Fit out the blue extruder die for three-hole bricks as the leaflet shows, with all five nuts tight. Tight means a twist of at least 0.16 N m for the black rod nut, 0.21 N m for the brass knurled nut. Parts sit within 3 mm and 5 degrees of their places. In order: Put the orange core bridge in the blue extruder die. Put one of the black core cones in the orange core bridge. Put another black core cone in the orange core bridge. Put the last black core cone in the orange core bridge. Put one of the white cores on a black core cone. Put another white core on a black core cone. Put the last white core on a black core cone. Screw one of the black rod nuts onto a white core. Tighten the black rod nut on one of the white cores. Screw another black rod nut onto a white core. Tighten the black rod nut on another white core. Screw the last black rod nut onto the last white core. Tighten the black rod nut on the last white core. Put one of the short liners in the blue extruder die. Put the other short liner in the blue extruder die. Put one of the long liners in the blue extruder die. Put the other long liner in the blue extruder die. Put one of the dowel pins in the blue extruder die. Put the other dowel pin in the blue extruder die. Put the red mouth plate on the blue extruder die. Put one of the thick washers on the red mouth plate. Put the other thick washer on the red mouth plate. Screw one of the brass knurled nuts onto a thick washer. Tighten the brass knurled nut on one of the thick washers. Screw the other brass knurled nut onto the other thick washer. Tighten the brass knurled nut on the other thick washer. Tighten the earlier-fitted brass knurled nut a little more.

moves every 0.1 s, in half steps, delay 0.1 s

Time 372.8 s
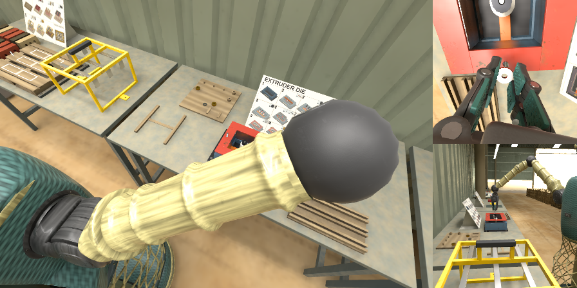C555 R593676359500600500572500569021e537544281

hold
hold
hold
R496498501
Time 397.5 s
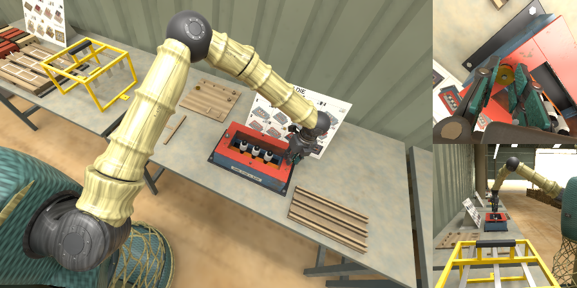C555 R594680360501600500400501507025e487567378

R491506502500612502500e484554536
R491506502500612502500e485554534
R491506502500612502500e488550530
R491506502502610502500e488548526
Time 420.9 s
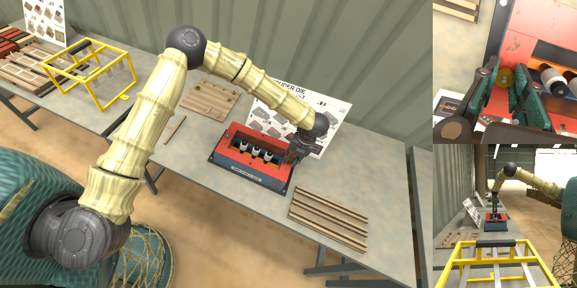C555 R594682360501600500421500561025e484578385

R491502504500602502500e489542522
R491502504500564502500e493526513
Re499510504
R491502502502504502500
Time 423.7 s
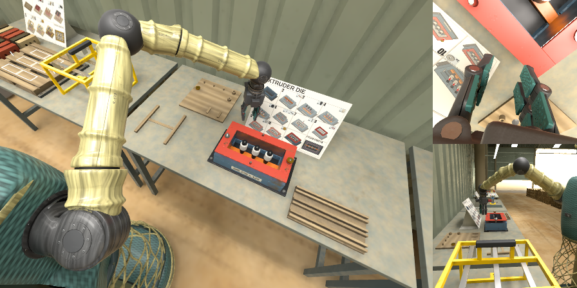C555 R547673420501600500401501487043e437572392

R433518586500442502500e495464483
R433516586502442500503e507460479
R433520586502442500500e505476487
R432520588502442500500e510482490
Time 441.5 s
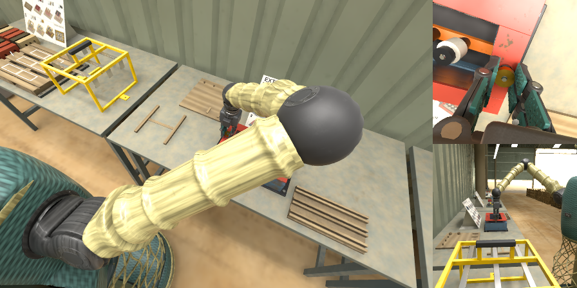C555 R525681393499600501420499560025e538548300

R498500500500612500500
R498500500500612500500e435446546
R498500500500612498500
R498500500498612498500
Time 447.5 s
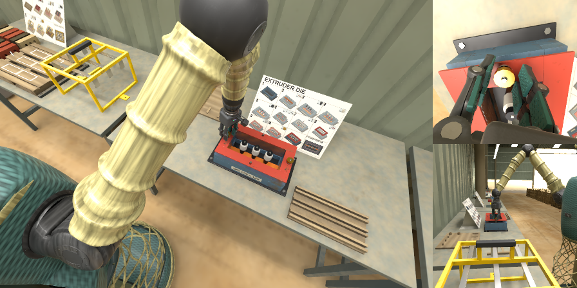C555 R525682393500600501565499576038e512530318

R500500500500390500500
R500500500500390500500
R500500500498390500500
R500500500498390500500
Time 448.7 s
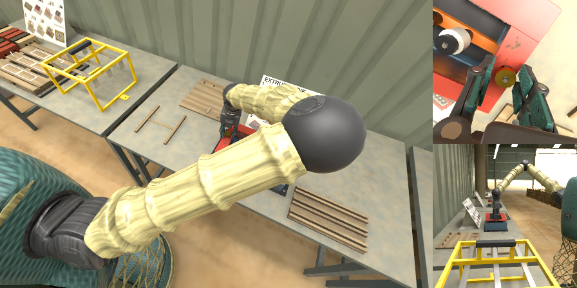C555 R525682393499600500403499523038e544556296

R498500500
hold
hold
hold
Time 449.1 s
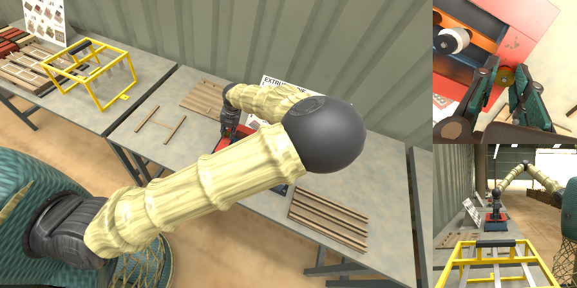C555 R525682393499600500403499523026e544556295

hold
R500500500500546500500
R500500500500594500500
R500500500500612498500e449444538
R500500500498612498500
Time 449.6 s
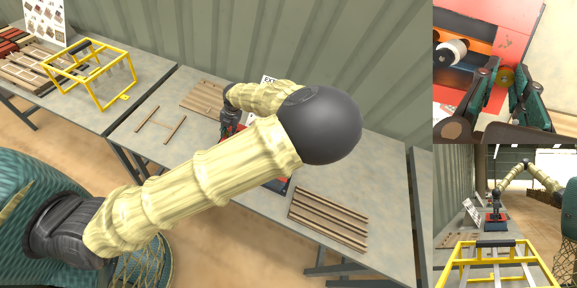C555 R525682393499600501421499562026e537548300

R500500500498612500500
R500500500500612500500
R500500500498612498500
R498500500498610498500
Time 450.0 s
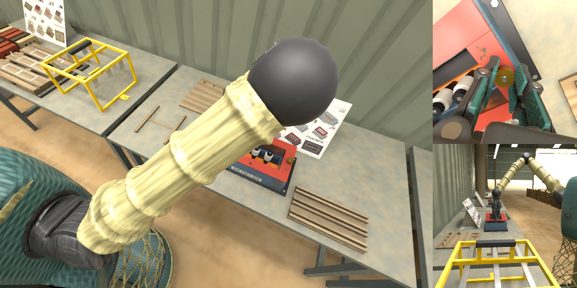C555 R525682393499600501493499600026e524537310

R498500500498610498500
R498500500498612500500
R498500500498612500500
R498500500498610500500
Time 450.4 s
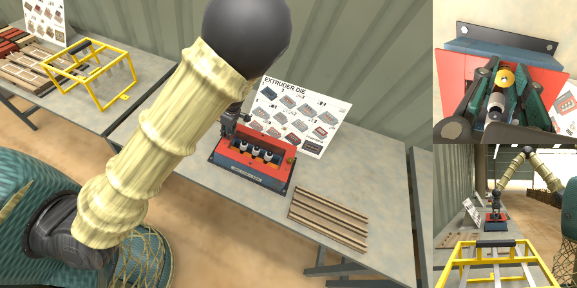C555 R525682393500600501569499572025e508529321

R498500500498610498500
R498500500498610498500
R498500500498610500500
R498500500498610500500
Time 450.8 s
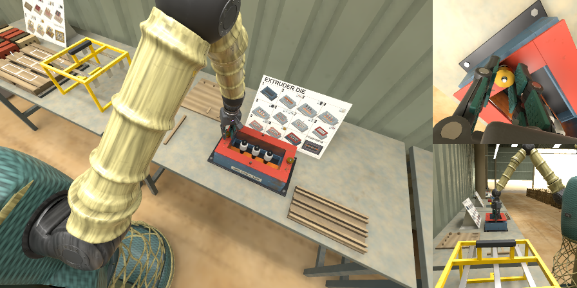C555 R525682393500600501600500498025e492525333

R496500499498610500500
R496500499498610500500
R496502499498610500500
R496502499498610500500
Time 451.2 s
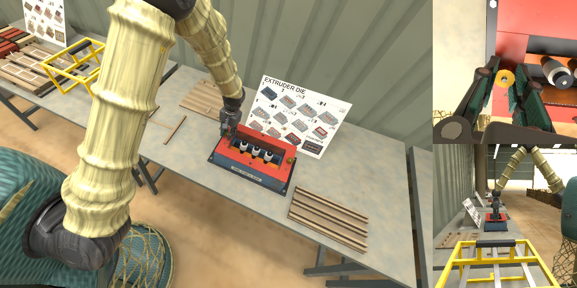C555 R525682393500600500566500425025e477525344

R496502499498610500500
R496502499498612500500
R496502499498610500500
R496502499498610500500
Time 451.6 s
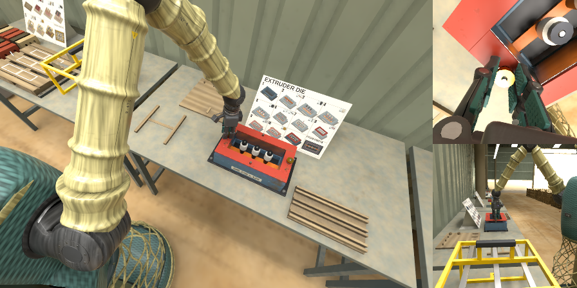C555 R525682393500600500489500401025e462529355

R494502499498612500500
R494502499498610500500
R494502499498610500500
R494502499498612500500
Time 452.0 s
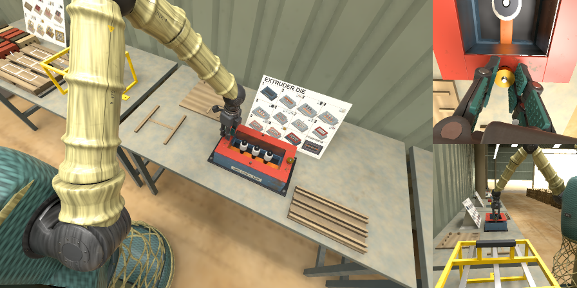C555 R525682393500600500419500441025e447536367

R494502499498610500500
R494502499498610500500
R494502501498610502500
R494502501500612502500
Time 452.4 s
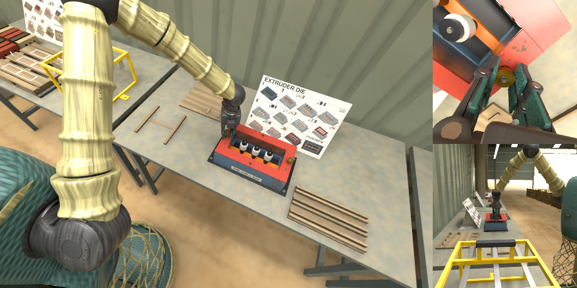C555 R526682393500600500402500519025e434547376

R494502499500610500500e451554537
R494502499500602500513
R494502501498564502500
R496502499498524502500
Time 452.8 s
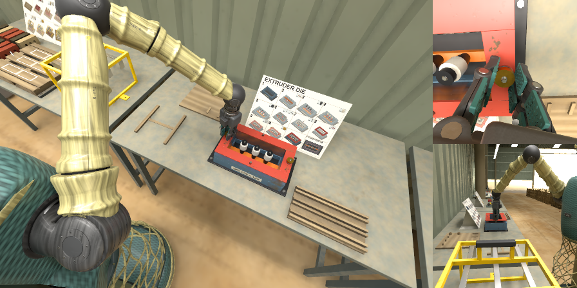C555 R525682393500600501443499582037e426556382

R500500498500504500500
R500500498500492500500
R498498500500454500500
R500498500500414500500e529464478
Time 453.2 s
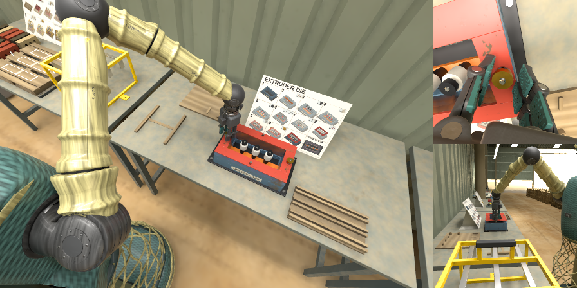C555 R525682393500600500441500581038e427554381

R500498498500394500500
R500500498500390500500
R500498500500392500500e549452463
R500498500500392500500
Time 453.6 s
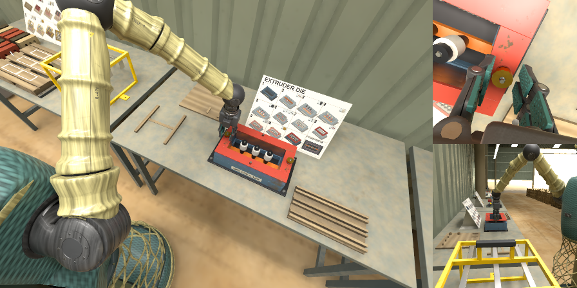C555 R525682393500600500401500516038e437544374

R500498500500390500500
R498500498500390502500
R500498500500392502500
R500498500500392500500
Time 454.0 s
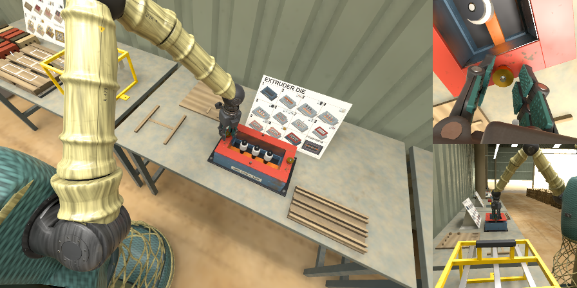C555 R525682393500600499421499439038e451534364

R500498500500392500500e561466452
R498498500500392500500
R498498500500390500500
R500500500500392500500
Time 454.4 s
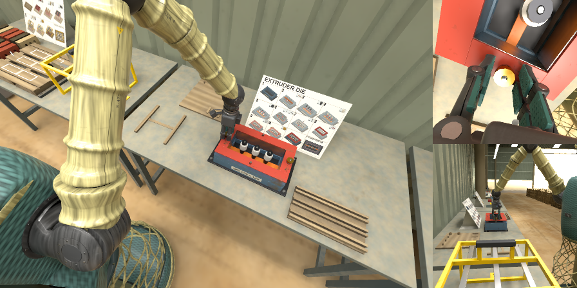C555 R525682393501600499490500401038e464528353

R500500500500392500500
R500500500500392500500
R500498500500392500500
R500498500500392500500
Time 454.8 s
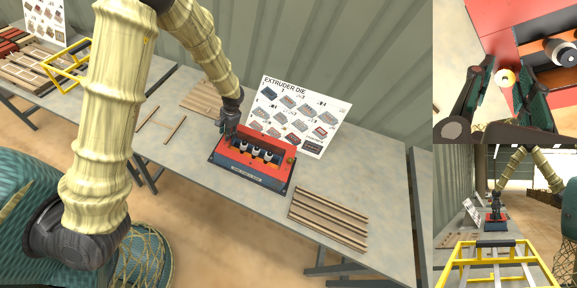C555 R525682393501600500565499424038e479525342

R500498500500392500500
R500500500498392500500
R500500500498392500500
R498500500500392500500
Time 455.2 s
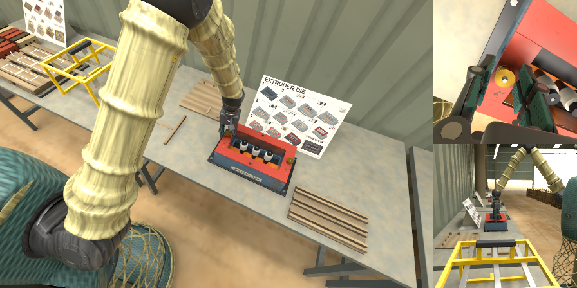C555 R525682393501600500600499495038e494525332

R498498500500392502500
R500498498500392500500
R502500500500392500500
R500500502500392500500
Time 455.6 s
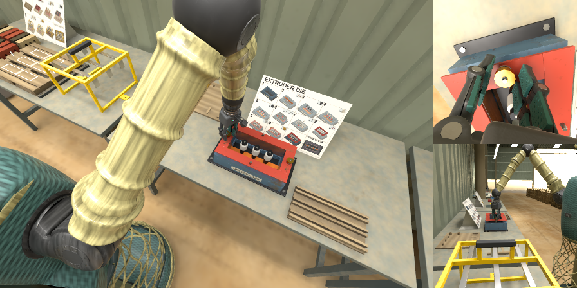C555 R525682393500600501572499570038e510530320

R500498500500392500500
R498500498498392500500
R498500498498392500500
R500500502500390500500
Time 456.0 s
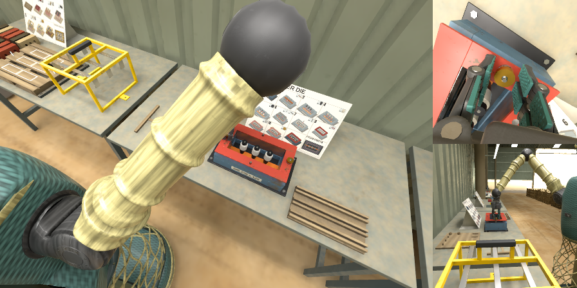C555 R525682393500600500509500600038e522536312

R500498500500392500500
R500500500500392500500
R498500500500392500500
R498500500498398500500e550554466
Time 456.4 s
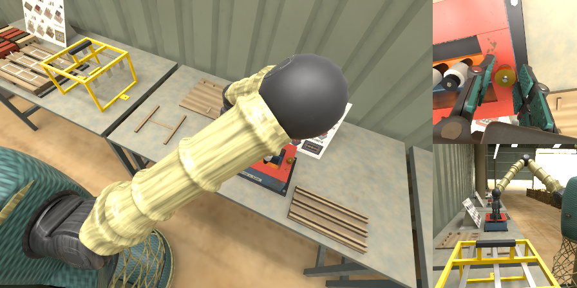C555 R525682393500600501426499568038e538549300

R498500500498436500500
hold
R498498502500498500500
R496498501500500500462
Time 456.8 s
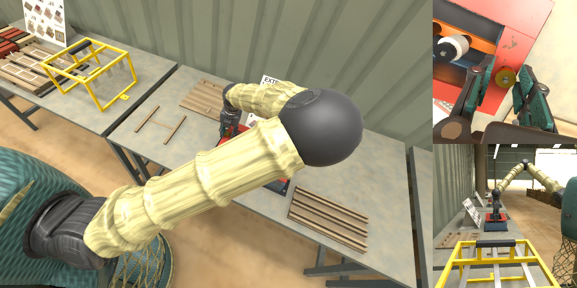C555 R525682393500600500406500535038e542554297

hold
hold
R500500500
hold
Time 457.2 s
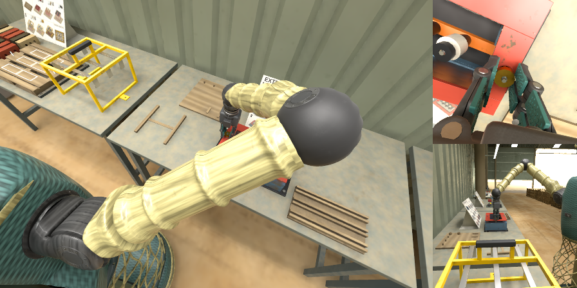C555 R525682393500600500406500535026e542554297

hold
R500500500502544500500
R500500500502588500500
R500500500500606500500
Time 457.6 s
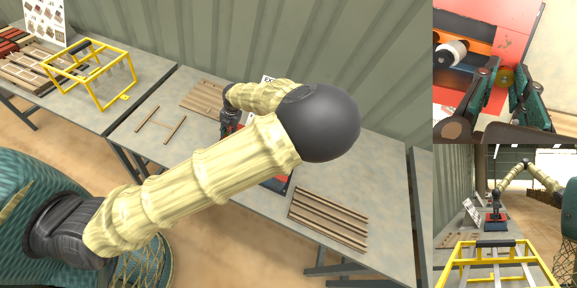C555 R525682393499600501422499562026e538550300

R500500500500606498500e445448539
R500500500500606498500
R500500500498606500500
R500500500498606500500
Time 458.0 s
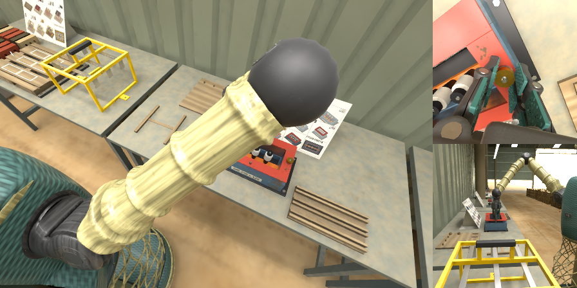C555 R525682393499600501489499599026e526539308

R498500500500604498500
R498500500500606498500
R498500500498606500500
R498500500498606500500
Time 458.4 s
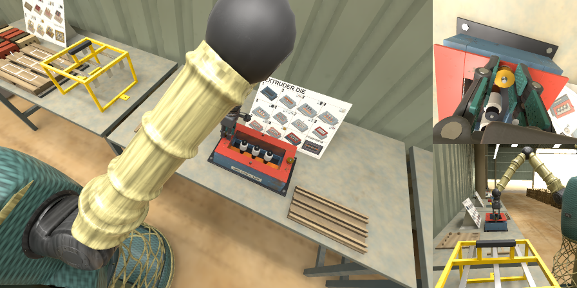C555 R525682393500600501563499578026e511530319

R498500500498606500500
R498500500498604500500
R498500500498604500500
R498500500498606500500
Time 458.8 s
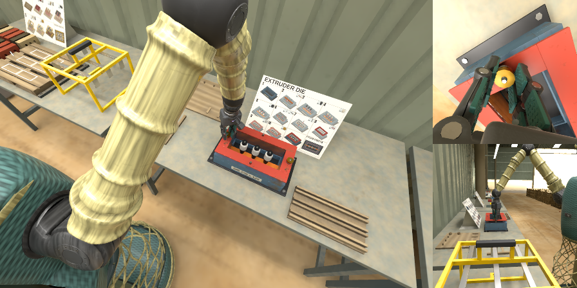C555 R525682393500600501599500511025e496526330

R498500500498606498500
R496500499498604498500
R496500499498604500500
R496500499498604500500
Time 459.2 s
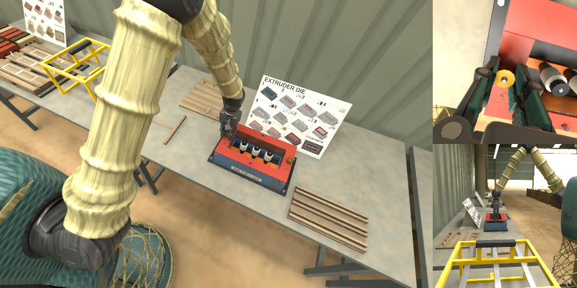C555 R525682393500600500577500436025e482525341

R496500499498604500500
R496500499498604500500
R496500499498606500500
R496500499498604500500
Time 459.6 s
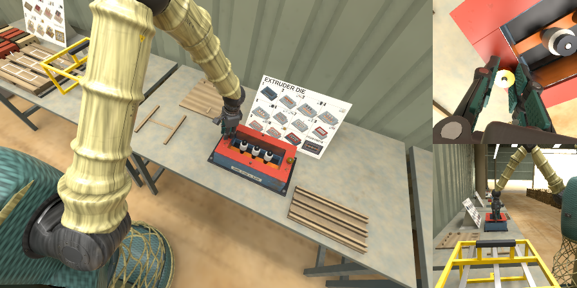C555 R525682393500600500509500400025e468527351

R496500499498604500500
R496500499498606500500
R496500499498606500500
R494500499498606500500
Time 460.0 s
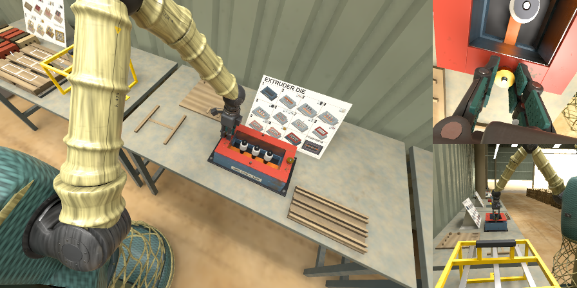C555 R525682393500600500436500423026e453533362

R494500499498606500500
R494502499500608500500
R494502499500604500500
R494500499500594502500
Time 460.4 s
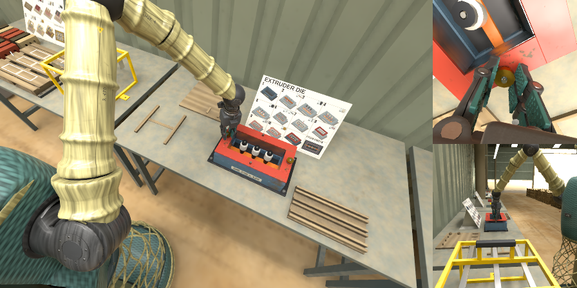C555 R525682393500600501401501489027e440541372

R494500499498580502500e470530526
R494500501498564502500e490510510
R494500499500548502500
R495500497500526502500
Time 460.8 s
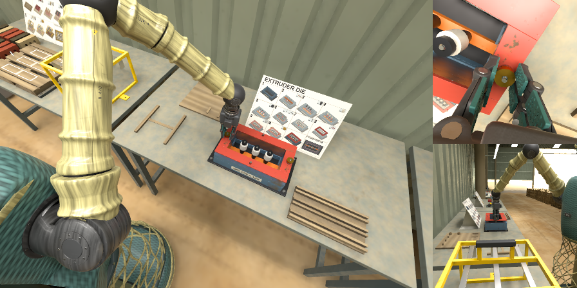C555 R526682393500600500406500535027e436545375

R492500498
hold
hold
R494500501500524500500e505496495
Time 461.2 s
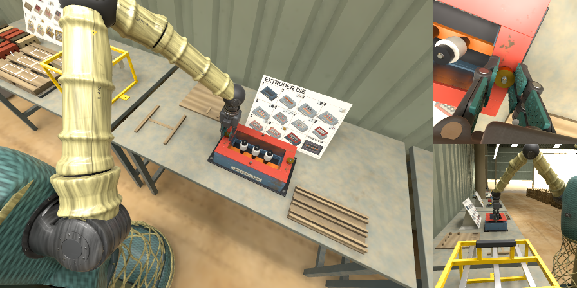C555 R526682393500600500408500539025e436546376

R494500501500548500500e505494495
R494500501502538502500
hold
hold
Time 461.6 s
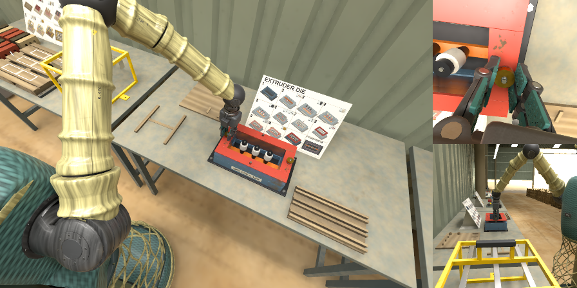C555 R526682393500600501420500560025e436545375

R494500501500526502500
R494500501500548502500
R494500501500538502500
hold
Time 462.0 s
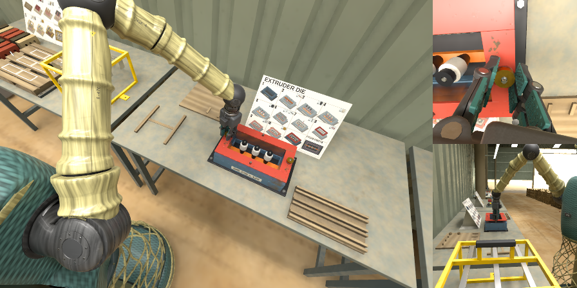C555 R526682393500600501435500576026e433548377

hold
hold
R494500501500500502514
hold
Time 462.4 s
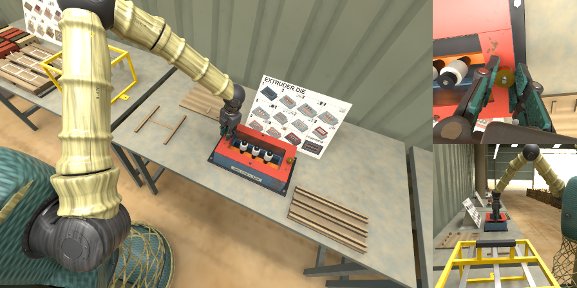C555 R525682393500600501436499577031e433548377

R496500499
R500500498500500500500
R500492498
R498476500
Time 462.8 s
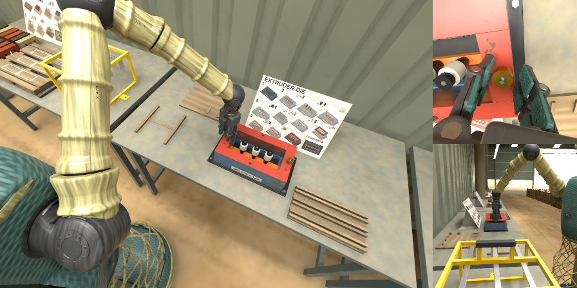C555 R525682393500600500436499577040e433548377

R505458497500494500500
R519448490500480498500
R541454478500458498500
R569476465498430500500
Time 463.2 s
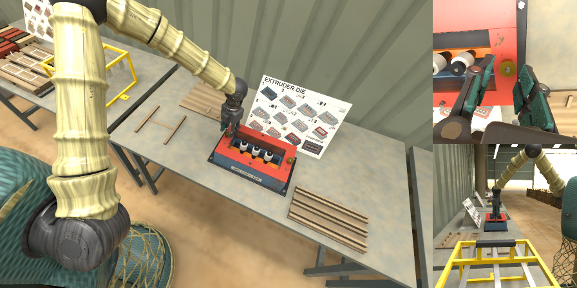C555 R528673392501600501428500570040e432544374

R587494457498412500500
R595500455500404500500
R593498454500404500500
R592498454500404500500
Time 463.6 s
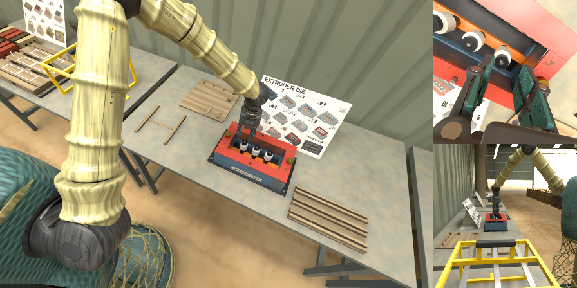C555 R549672382500600500400500503040e462533360

R592498454500402500500
R593498454500402498500
R593500454500404498500
R592500454500404498500
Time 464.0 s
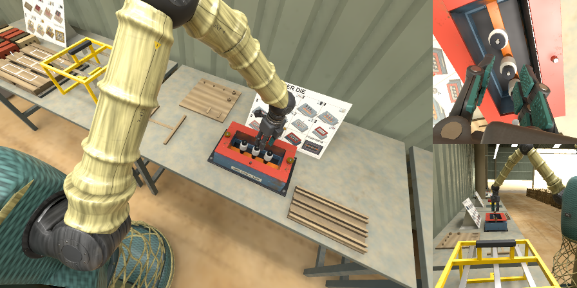C555 R569672372500600500423500436040e489529342

R592498454500402500503
R593498454498402500500
R582508460500414498500
R562522470500434498500
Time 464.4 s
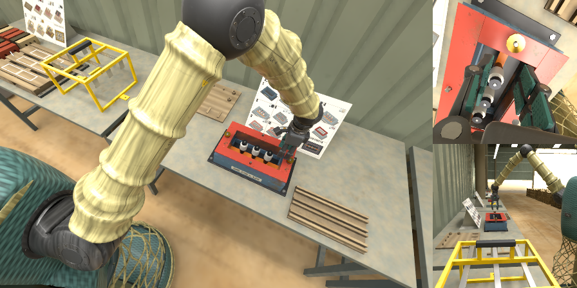C555 R588673362499600500483500401043e511531323

R537532481500458498500
R516538493500480498500
R502532498
R498522500
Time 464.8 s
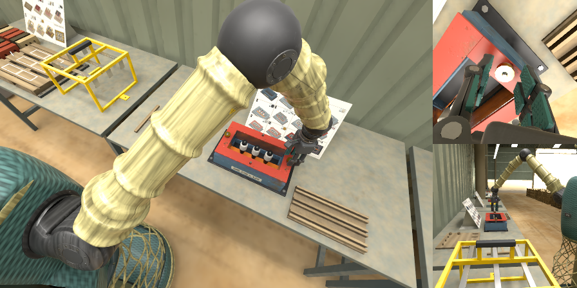C555 R594680360500600501503501400043e519537319

R496510499
hold
R498498502500500500460
R498498502500500500460
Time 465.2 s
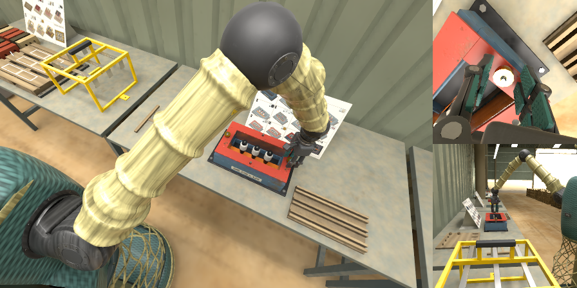C555 R593682360500600501503501400042e520537319

R498498500500500500460
R498498500500502500473
hold
hold
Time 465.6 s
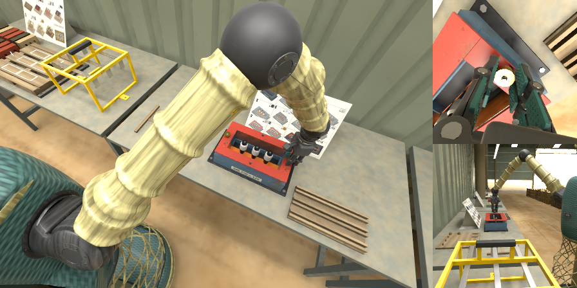C555 R593682360500600501502501400027e520537319

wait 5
R496498499
hold
hold
R496498501500542500500
R496498501500584500500
R496498501498602500500
R494498501498604500500
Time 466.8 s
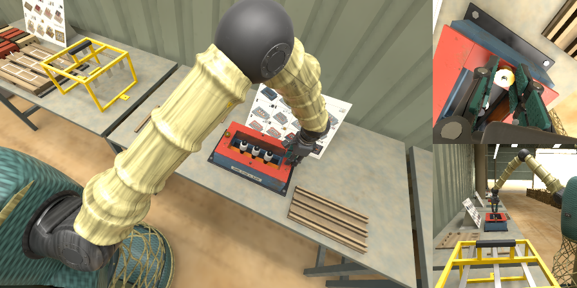C555 R594682360500600501465501406027e514538329

R496498501498604500500
R496500501500604500500
R496500501500606500500
R496500501500604500500
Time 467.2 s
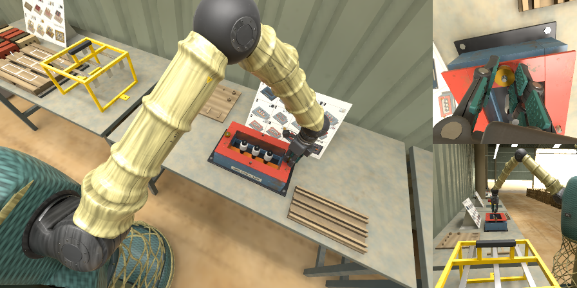C555 R593682360500600500414500448026e507541341

R496500501500606500500e464532566
R496500501500604500500
R496500501500596500500
R496500501500584500500
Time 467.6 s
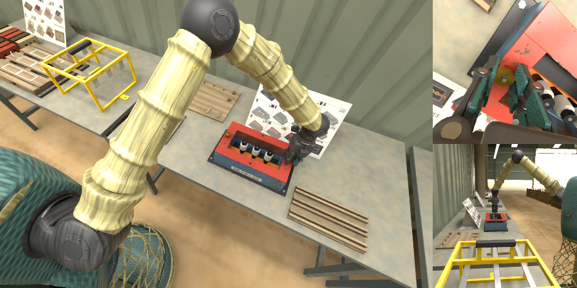C555 R594682360501600501404501527027e499549358

R494500501500562502500
R496500501500544502500
R496500501500524500500
R496500501500508500500
